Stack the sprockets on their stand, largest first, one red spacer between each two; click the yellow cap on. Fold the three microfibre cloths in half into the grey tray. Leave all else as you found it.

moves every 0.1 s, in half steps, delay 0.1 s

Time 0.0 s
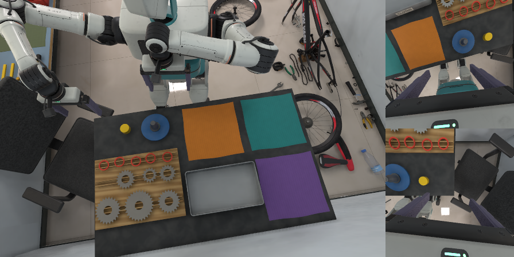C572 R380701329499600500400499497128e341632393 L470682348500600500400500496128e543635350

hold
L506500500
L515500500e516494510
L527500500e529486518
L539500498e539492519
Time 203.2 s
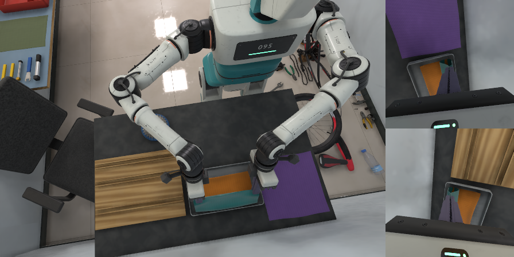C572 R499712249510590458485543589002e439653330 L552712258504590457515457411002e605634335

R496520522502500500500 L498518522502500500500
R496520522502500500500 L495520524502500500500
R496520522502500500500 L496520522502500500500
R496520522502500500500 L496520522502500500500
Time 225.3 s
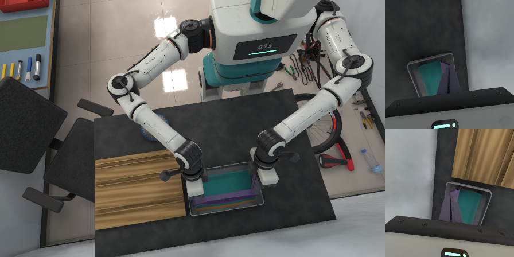C572 R499710249512589455485546588002e436653332 L552710259503589454515454413002e607633336

R493520523498502500500 L499518524498500498500
R493520523 L499520524
R493520525498500502500 L499520524
R493522525498500502500 L500522522498498500500
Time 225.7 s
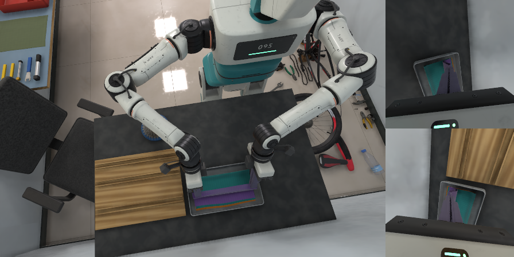C572 R498714254512588454486547587002e434655334 L551714263504588453514453413002e608632336

R492522523498500500500 L500522522496498499500
R492522521496500499500 L499522524496500497500
R494522521 L500522522
R494522521498502502500 L500522522498500498500
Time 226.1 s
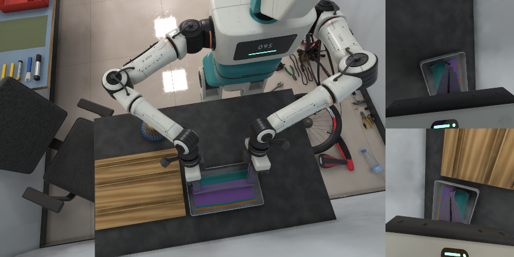C572 R497719260512587452485549586002e430657339 L550719269504587451514451414002e608632336

R494522521498502500500 L500524522496498497500
R492524521496500499500 L500522520
R492524521 L500522520496500499500
R493520517498502502500 L500522520
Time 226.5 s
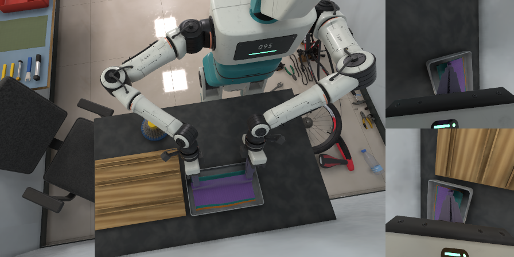C572 R496724264513586450486551585002e427659342 L549724273505586449514449415002e607632336

R495518515498502502500 L503518517
R494514511 L502514513498498498500
R494510509498500500500 L502512509
R495508505 L503508507
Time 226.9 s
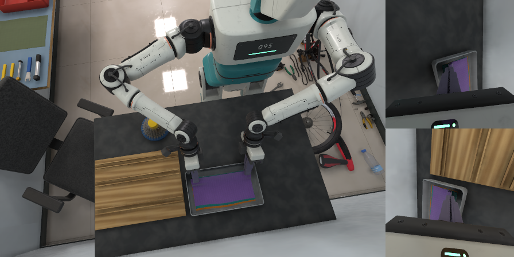C572 R496727267513585449486553584002e426660344 L549727276505585447514447416002e606632336

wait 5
R500500500500500500500 L500500500500500500500
hold
hold
hold
R500500500 L500500500
hold
hold
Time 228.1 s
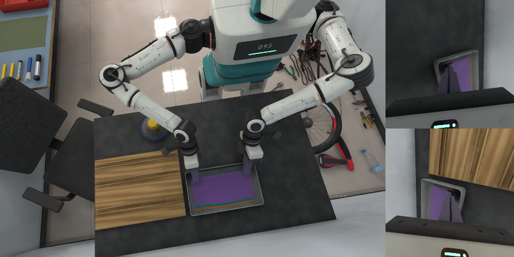C572 R496728268513585449486553584002e426660344 L549728277505585447515447416002e606632336

hold
R500500500500500500514 L500500500500500500514
hold
hold
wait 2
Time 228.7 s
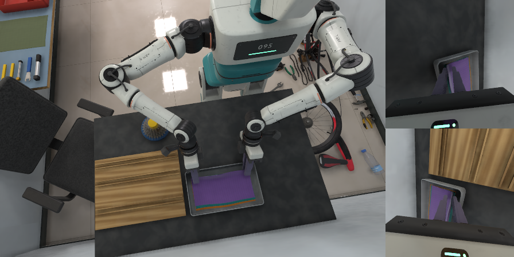C572 R496728268513585449486553584016e426660344 L549728277505585447515447416016e606633336

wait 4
R498498502 L504496503
R495494503500502502500 L505492507498500498500
R495490505 L502486511
R498488508 L500484512
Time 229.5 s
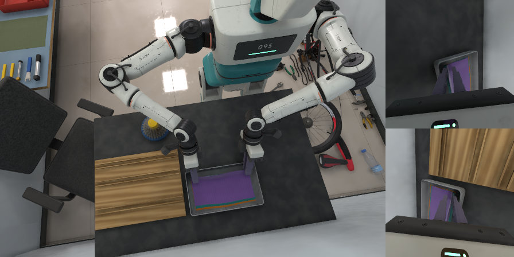C572 R495727268512585448486553584016e425660345 L549726278505584447514446417016e606631336

R498486510 L499478514
R496484511 L497472518
R495480513 L497466518
R497476516 L498462520502500500500
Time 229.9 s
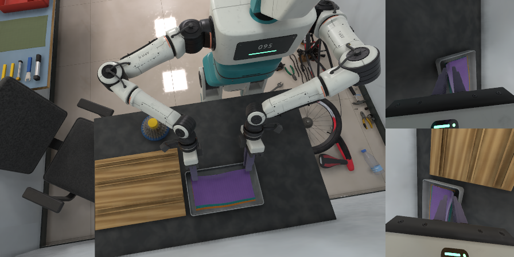C572 R494723271512585448486553584016e424659347 L549720282505584447514446417016e607627338

R497474518506500501500 L497456524508500502500
R496472520514500503500 L501454529514500501500
R496468520517500505500 L512456531518498501500
R496468520519500506500 L524462535520498502500
